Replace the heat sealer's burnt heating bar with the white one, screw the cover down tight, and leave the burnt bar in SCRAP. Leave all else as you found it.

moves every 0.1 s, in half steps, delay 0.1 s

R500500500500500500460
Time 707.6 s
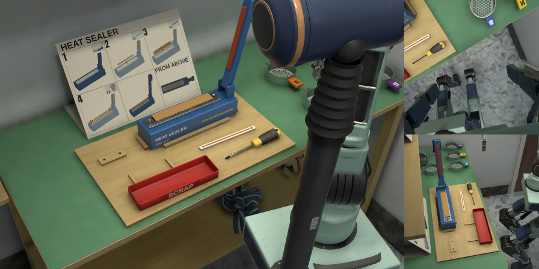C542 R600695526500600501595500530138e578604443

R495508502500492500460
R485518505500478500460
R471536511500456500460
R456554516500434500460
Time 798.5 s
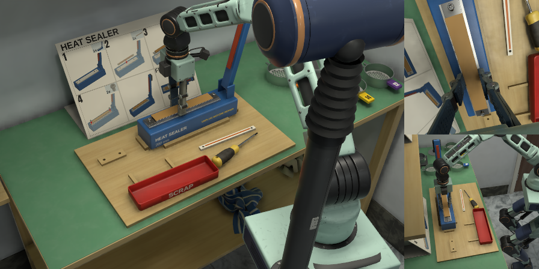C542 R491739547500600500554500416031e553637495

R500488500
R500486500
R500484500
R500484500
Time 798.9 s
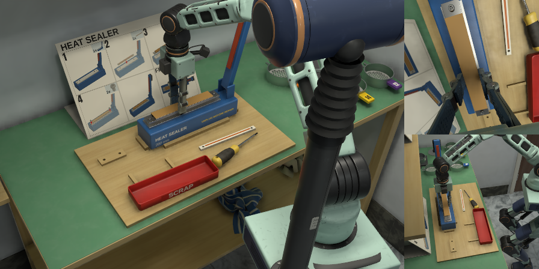C542 R491737547500600500554500416031e553636494

hold
R500498500
hold
hold
R500482500
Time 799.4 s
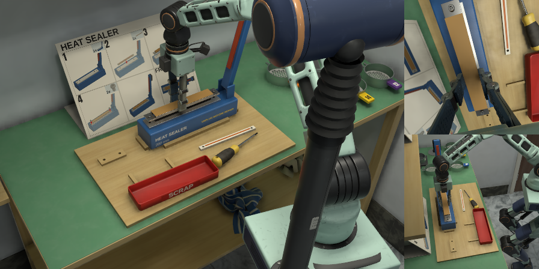C542 R491735547500600500554500416031e553635494

R499462497
R491454482
R482462462
R470490436
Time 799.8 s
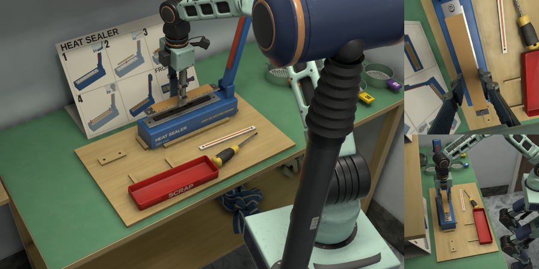C542 R490730547499600500553500416031e554632491

R463518419e487482476
R461532412e484486479
R462534410e480488478
R462536410e476492479
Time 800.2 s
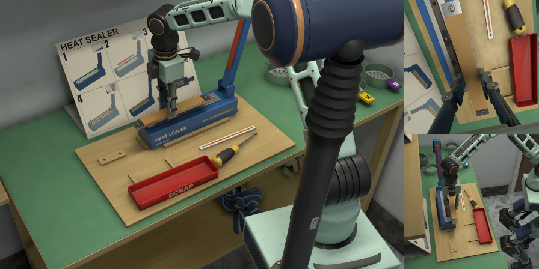C542 R482731530500600500554500416031e551628486

R461540412e471498481
R464548417e467504486
R467556425e463510491
R475562444e466516499
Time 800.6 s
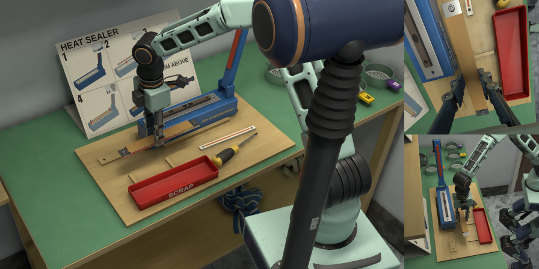C542 R474740511500600500554500416031e544627481

R485562465e470522506
R493548483
R498530495
R500516500
